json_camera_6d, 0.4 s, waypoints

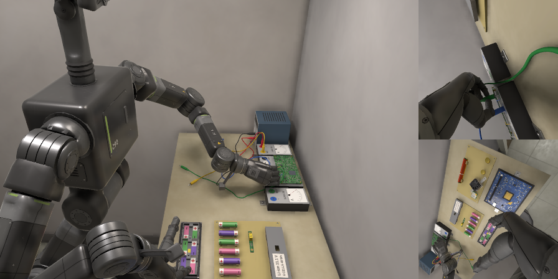R -64 237 731, 33 -22 92, 16 97 17, 96, tips 15 -12 123, 21 106 124, 4 106 125, -13 107 122, -28 104 102. L 249 139 1251, 74 4 67, -60 -43 68, 0, tips 18 -35 105, 19 -56 106, 6 -43 72, -10 -40 64, -21 -39 58. Base. Camera 835, 1 -85 -52
{"right": {"position": [-0.064, 0.237, 0.731], "rotation": [0.928, -0.094, -0.360, 0.164, 0.972, 0.170], "gripper": 0.096, "thumb": [0.015, -0.012, 0.123], "index": [0.021, 0.106, 0.124], "middle": [0.004, 0.106, 0.125], "ring": [-0.013, 0.107, 0.122], "little": [-0.028, 0.104, 0.102]}, "left": {"position": [0.249, 0.139, 1.251], "rotation": [-0.315, 0.902, 0.295, -0.598, -0.430, 0.677], "gripper": 0.000, "thumb": [0.018, -0.035, 0.105], "index": [0.019, -0.056, 0.106], "middle": [0.006, -0.043, 0.072], "ring": [-0.010, -0.040, 0.064], "little": [-0.021, -0.039, 0.058]}, "base": [0.000, 0.000, 0.000]}

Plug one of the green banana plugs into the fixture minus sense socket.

{"right": {"position": [-0.064, 0.237, 0.731], "rotation": [0.928, -0.095, -0.360, 0.165, 0.972, 0.168], "gripper": 0.096, "thumb": [0.015, -0.012, 0.123], "index": [0.021, 0.106, 0.124], "middle": [0.004, 0.106, 0.125], "ring": [-0.013, 0.107, 0.122], "little": [-0.028, 0.104, 0.102]}, "left": {"position": [0.240, 0.140, 1.252], "rotation": [-0.317, 0.902, 0.295, -0.598, -0.431, 0.676], "gripper": 0.000, "thumb": [0.019, -0.043, 0.102], "index": [0.021, -0.048, 0.103], "middle": [0.006, -0.043, 0.068], "ring": [-0.010, -0.040, 0.059], "little": [-0.020, -0.040, 0.054]}, "base": [0.000, 0.000, 0.000]}
